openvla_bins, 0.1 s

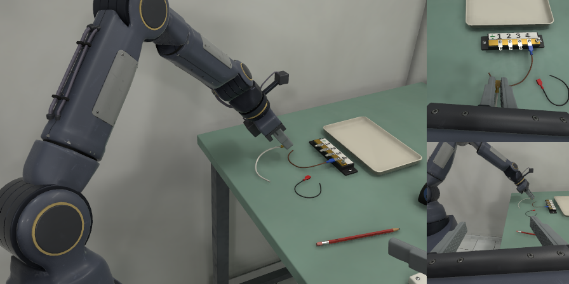R 264 107 552, -58 -22 78, 81 -29 51, 110. L 172 -1 1074, 60 57 56, 26 53 -81, 9. Camera 641, -1 -83 -55

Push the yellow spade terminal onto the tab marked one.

128 128 128 128 128 128 255 140 131 131 128 122 122 0
